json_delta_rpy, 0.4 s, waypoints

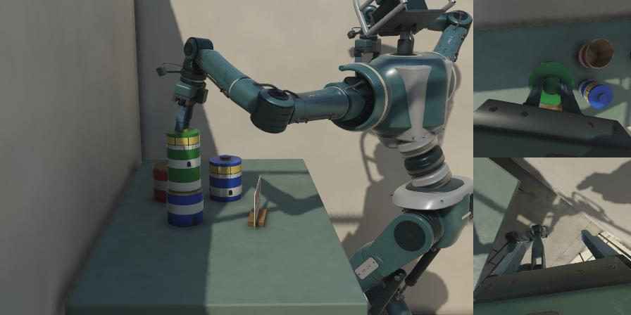R 340 -340 335, 0 0 -100, 0 -100 0, 110. L 390 524 270, 22 11 -97, 42 -91 0, 32. Base. Camera -741 1547 602, 65 -71 -27, -74 -67 0

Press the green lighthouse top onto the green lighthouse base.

{"right": {"position": {"x": -0.2, "y": -0.1, "z": 0.1}}, "left": {"position": {"x": -0.8, "y": 0.4, "z": -53.6}, "grip": 0.00}, "base": {"forward": 0.1, "left": 0.0, "turn_left": 0.0}}
